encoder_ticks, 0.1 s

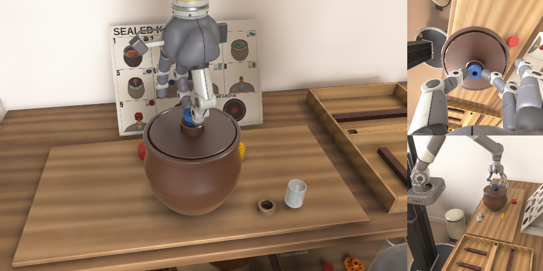R joints -23 29 5 101 -18 61 1, 544 250 1099, -3 1 -100, 98 18 -2, 27, tips 0 -27 176, 30 94 177, 0 23 177, -30 95 177. Torso joints 886. Base. Camera 19 356 1444, 77 -19 -61, -24 -97 0
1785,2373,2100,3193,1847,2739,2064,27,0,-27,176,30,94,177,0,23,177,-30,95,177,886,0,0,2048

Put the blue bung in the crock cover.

1785,2379,2100,3195,1850,2728,2068,12,0,-12,171,30,94,177,0,2,169,-30,95,177,886,0,0,2048
